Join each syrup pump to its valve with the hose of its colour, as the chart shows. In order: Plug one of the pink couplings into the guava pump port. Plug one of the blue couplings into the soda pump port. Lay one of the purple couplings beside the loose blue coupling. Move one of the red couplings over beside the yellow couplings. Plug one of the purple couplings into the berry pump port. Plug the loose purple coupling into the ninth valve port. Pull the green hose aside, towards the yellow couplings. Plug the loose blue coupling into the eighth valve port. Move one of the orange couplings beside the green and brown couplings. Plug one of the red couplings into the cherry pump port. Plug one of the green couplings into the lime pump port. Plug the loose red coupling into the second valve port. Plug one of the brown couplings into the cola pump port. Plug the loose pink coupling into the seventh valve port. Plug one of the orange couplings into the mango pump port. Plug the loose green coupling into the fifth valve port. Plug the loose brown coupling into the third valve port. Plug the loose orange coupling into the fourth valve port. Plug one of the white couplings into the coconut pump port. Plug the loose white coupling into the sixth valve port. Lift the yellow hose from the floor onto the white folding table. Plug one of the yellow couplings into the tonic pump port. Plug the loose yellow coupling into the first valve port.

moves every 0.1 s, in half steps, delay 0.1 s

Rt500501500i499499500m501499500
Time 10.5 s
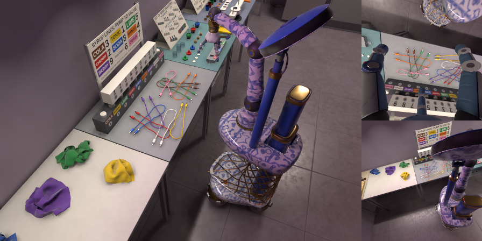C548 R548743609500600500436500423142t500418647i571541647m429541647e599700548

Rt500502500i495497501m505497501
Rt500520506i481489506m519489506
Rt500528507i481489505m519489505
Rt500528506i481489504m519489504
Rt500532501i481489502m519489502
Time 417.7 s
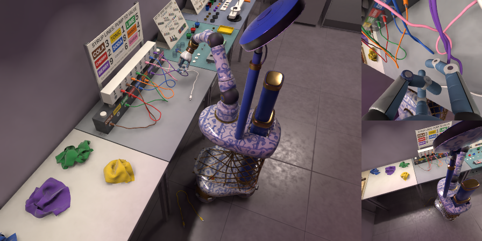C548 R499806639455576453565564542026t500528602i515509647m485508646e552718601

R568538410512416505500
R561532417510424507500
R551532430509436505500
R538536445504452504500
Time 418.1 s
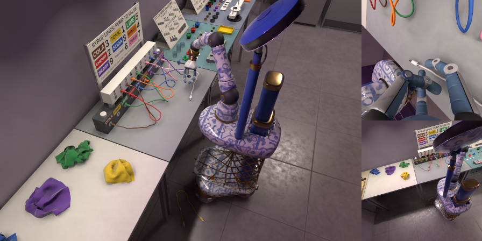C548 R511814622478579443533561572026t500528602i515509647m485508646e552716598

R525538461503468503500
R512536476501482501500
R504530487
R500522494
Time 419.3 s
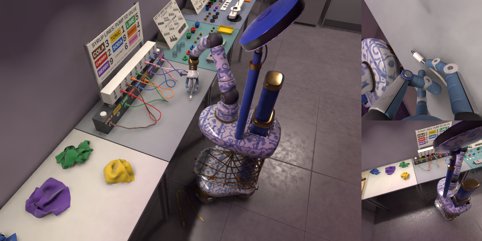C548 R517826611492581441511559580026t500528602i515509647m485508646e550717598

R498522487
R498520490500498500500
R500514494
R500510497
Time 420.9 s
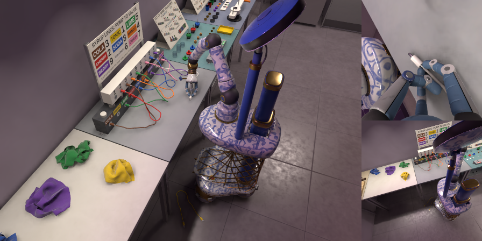C548 R517831608493581441509559580018t500528601i510505646m490505646e548719600

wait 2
R500492500
R499480501
R493466502501506499500
R483454503498514496500
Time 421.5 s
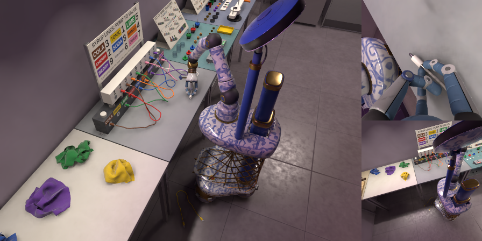C548 R516828608493581442510559580019t500528601i510506646m490505646e549718599

R468442505494526495500
R454436509490538490500
R437436515484554491500
R423436518478568491500
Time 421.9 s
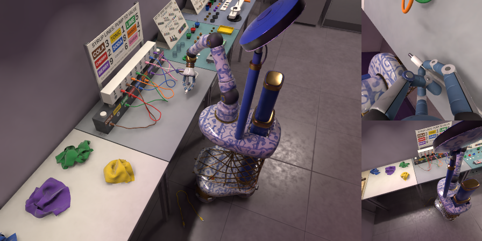C548 R508816610485579441530561573019t500528601i511506646m490506646e550714594

R414442521471578493500
R413446520469582498500
R412450522468586503500
R413452520469586504500
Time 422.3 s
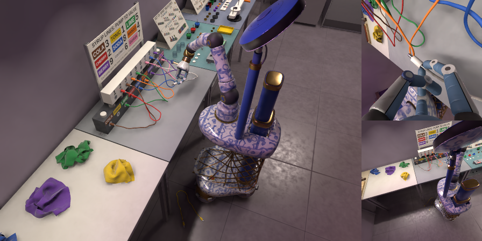C548 R490804614454568443563570533019t500528601i511506646m490506646e550713593

R412454519472586507500
R413454517476586505500
R416452517479580499500
R416454517480570492500
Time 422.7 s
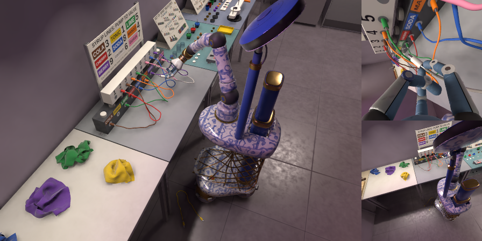C548 R470793619425557467565573479019t500528601i511506646m490506646e553709586

R417462519481554485500
R421470520482540481500
R433480519487522479500
R444488519489508479500
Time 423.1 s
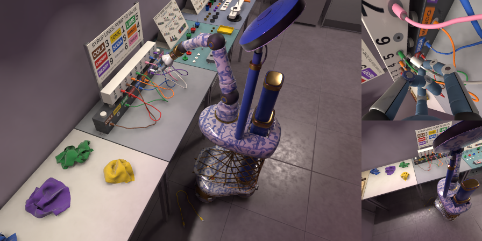C548 R452786624425565485561559447019t500528601i511506646m490506646e548708580

R458496516492500482500
R469500512495498485500
R482500508498498490500
R490500505
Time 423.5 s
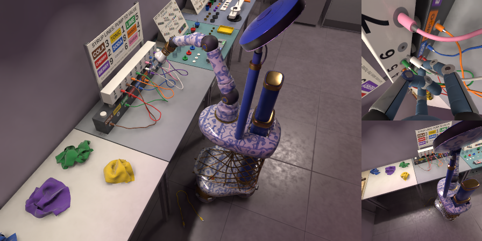C548 R446786626433572481567549445019t500528601i511506646m490506646e542712582

hold
hold
hold
hold
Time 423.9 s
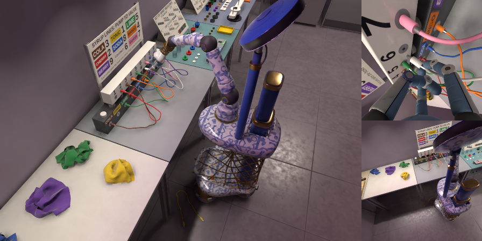C548 R445786626433572481568549445019t500528601i511506646m490506646e540713583

hold
R497498503498502496500
R493498504495504490500
R489498506494508489500
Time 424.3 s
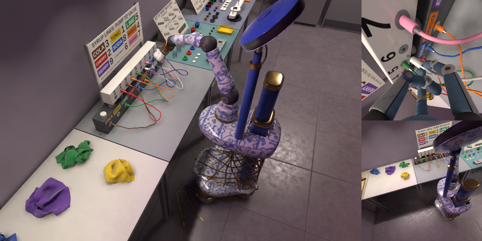C548 R445786627434573481568547444019t500528601i511506646m490506646e540713583

R489498506495510487500
R492498503495508490500
R494498503496504493500
R493498504
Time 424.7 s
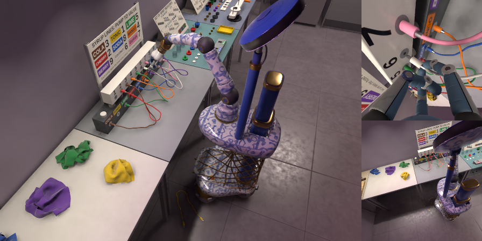C548 R443785628439577482568539439019t500528601i511506646m490506646e537715583

R489498503
R489498503
R490500505
R492500503
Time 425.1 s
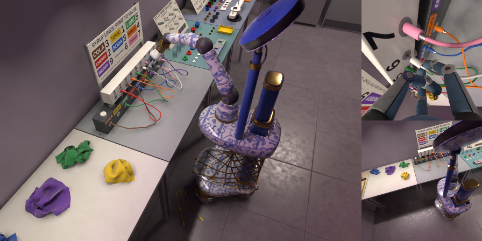C548 R441785629440578481569538438019t500528601i511506646m490506646e534717584

R494500503
R496498502
hold
hold
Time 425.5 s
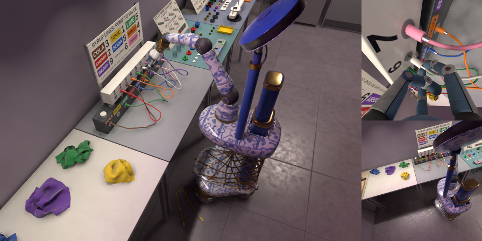C548 R440785629440578481569538438019t500528601i511507646m490507647e534717585

hold
R499500501
hold
hold
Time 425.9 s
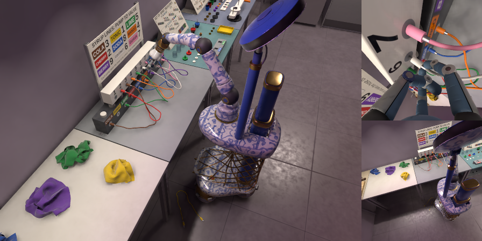C548 R440785629440578481569538438020t500528601i511507646m490507647e534717585

R494498503
R490498505
R487498505
R487498505
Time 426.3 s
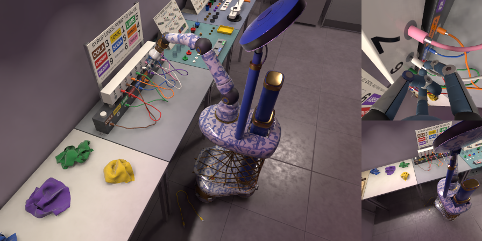C548 R439785629440578481569538438021t500528601i511509646m491509647e533718585

R486498506
R486500509
R482498511
R475498512
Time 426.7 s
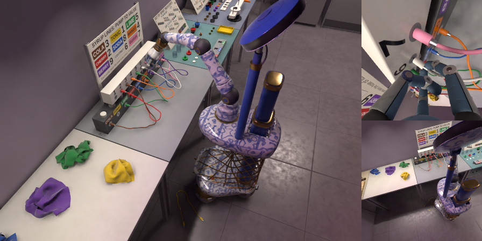C548 R437784631440578481569538438023t500528601i511510647m491512647e531719586

R475498512501502501500t500500499
R476500511i492491496m506489496
R479500508i491491496m506488496
R485496508
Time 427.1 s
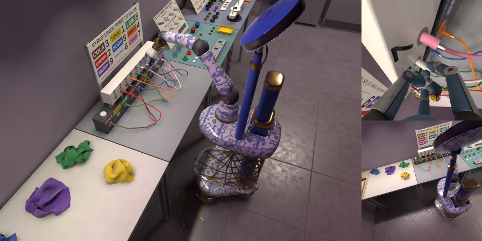C548 R435784632441578481569538438029t500528600i511515647m491517647e529722588

R485496508t500500501
R486496506
R486494506
R489496503
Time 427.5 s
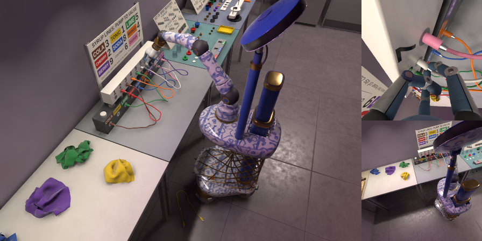C548 R434783632441578481569537438032t500528601i512518648m492519647e529722588

R503504497
R515512490t500500501m507493496
R521512487m508500497
R521510489i492495496m508505498
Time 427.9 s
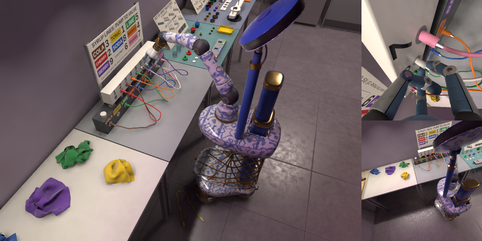C548 R436784631440578482568539438020t500528602i511509647m490505646e531719586

R514506494i493500497
R506502497i497505500m505501499
Rm505499499
hold
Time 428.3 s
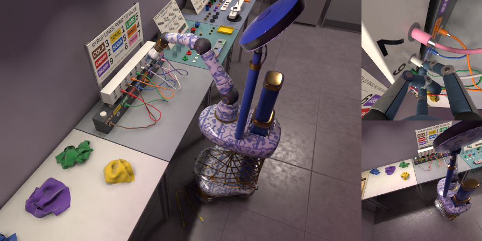C548 R438785630439577482568539438017t500528602i508507646m493507646e532718585

hold
Ri507504500m492505499
Ri508504499
Ri508504499
Ri504501500m494503501
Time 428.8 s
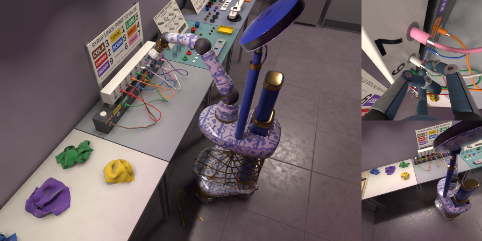C548 R438785630440578482568539438025t500528602i514510645m488509645e532718585

Rt500500498i501499501m498500501
Ri499498502m500499501
Rm501498501
hold
Ri499499500
Rt500500501
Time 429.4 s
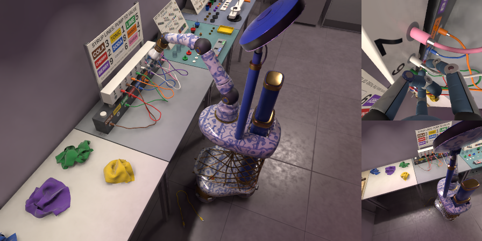C548 R438785630440578482568539438027t500528600i515509647m485509647e532718585

Rt500500502
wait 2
R504492501
R514484502
R528470499500498500500
R542458493501496499500
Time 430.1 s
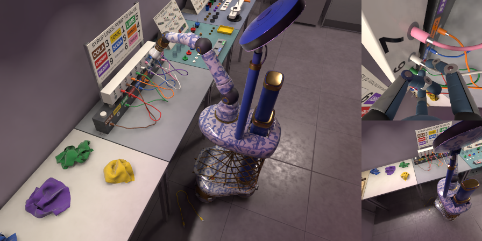C548 R440783630440578482568539438026t500528602i515509647m485509647e533717585

R560446477505486494500
R574436459511474491500
R583436438519458488500
R585440421526446483500
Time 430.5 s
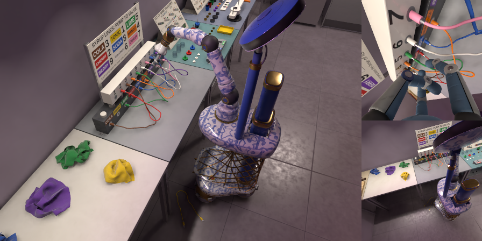C548 R454771624445581479577539450026t500528602i515509647m485509647e542710579

R581450404529436483500
R575462390528434485500
R566482376525434488500
R556498364522436488500
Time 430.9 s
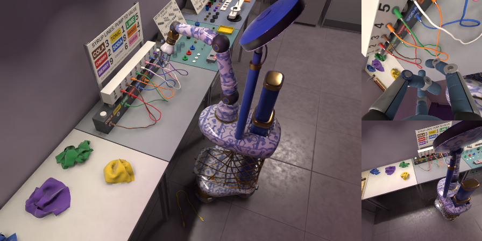C548 R472762600465591478593537503026t500528602i515509647m485509647e558701564

R550510355518438489500
R547516350517438491500
R545520346517440494500
R545522346517440497500
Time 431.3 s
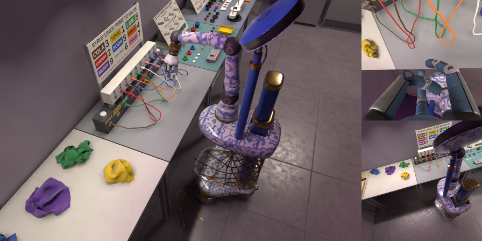C548 R482765569479596479584528546026t500528602i515509647m485509647e571699554

R543526346515442498500
R536532347514442497500
R523540349511442497500
R513548348508442497500
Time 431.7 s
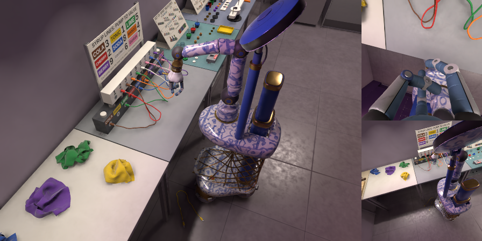C548 R489771541488598483562521576026t500528602i515509647m485509647e578699550

R503554353506446500500
R496560352504446498500
R495562353504446498500
R492562353504446498500
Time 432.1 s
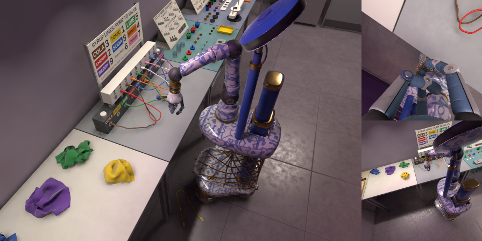C548 R490783511496599486528515595026t500528602i515509647m485509647e568699549

R495562353503446500500
R495562353503446500500
R495556367503450500500
R496548387501458501500
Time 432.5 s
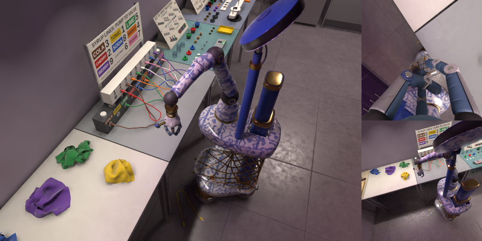C548 R489796481502599490491510599026t500528602i515509647m485509647e545705543

R497536418500470503500
R499524445500482503500
R500512473499490501500
hold
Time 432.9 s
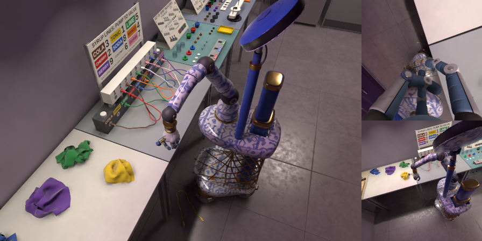C548 R488802466503600492471509595026t500528602i515509647m485509647e532713532

R500500500
hold
hold
hold
B496500500
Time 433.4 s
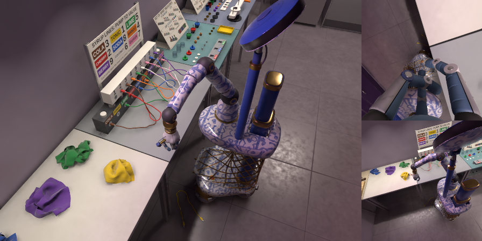C548 R488803465503600491471509595026t500528602i515509647m485509647e532713533

B485500500
B470500500
B456500500
B447500500
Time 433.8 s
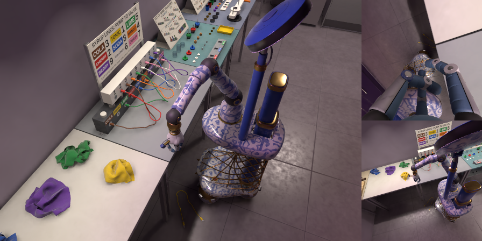C548 R496803462503600491471509595026t500528602i515509647m485509647e538713530

B444500500
B447500500
B453500499
B465500500
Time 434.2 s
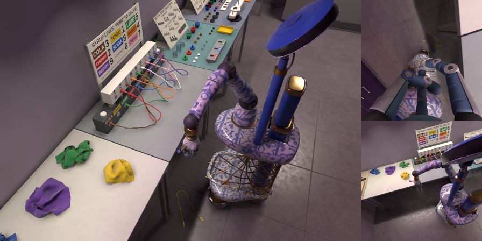C548 R517802453503600491471509595026t500528602i515509647m485509647e558713522

B480500500
R496500502500500500500
hold
hold
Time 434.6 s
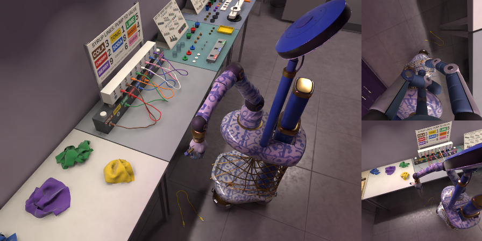C548 R523802451503600491471509595026t500528602i515509647m485509647e567713518

hold
hold
hold
R500502500
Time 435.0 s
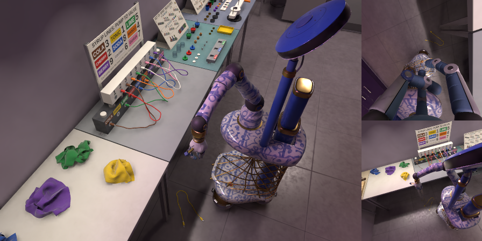C548 R523802451503600491471509595026t500528602i515509647m485509647e567713518

R500506500e500506500
R500512500e500514500
R500518500e501522501
R500526500e501528501
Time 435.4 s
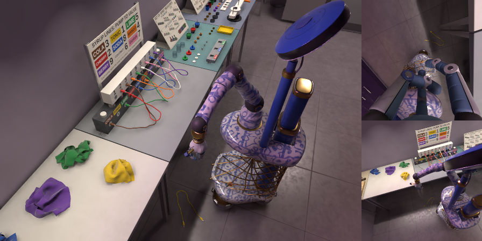C548 R523805451503600491471509595026t500528602i515509647m485509647e567716518

R500532500e500534500
R501538501e500538500
R501544501e500542500
R500550500e499544499
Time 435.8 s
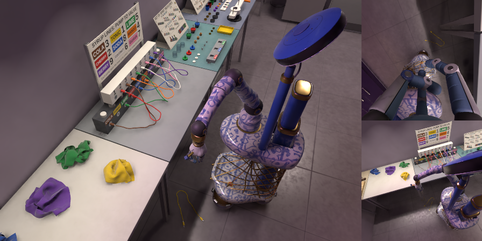C548 R523812451503600491471509595026t500528602i515509647m485509647e567721518

R500552500e497544497
R500548500e499542499
R500542500e500542500
R500540500e501542501
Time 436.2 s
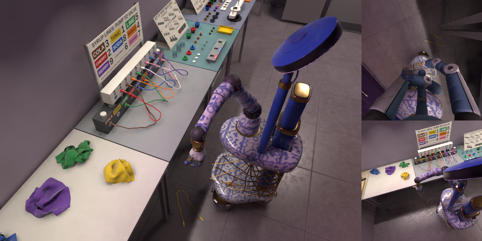C548 R523824451503600491471509595026t500528602i515509647m485509647e567733518

R500540500e501542501
R500542500e500542500
R500538500e500542500
R499540501e500542500
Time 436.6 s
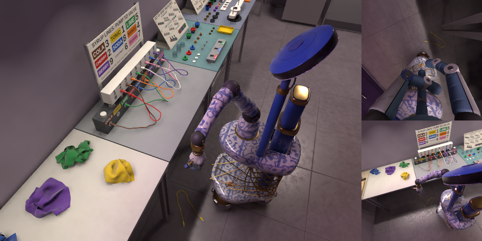C548 R523832451503600491471509595026t500528602i515509647m485509647e567742518

R499544501e500542500
R500542500e500542500
R500540500e501542501
R500542500e500544500
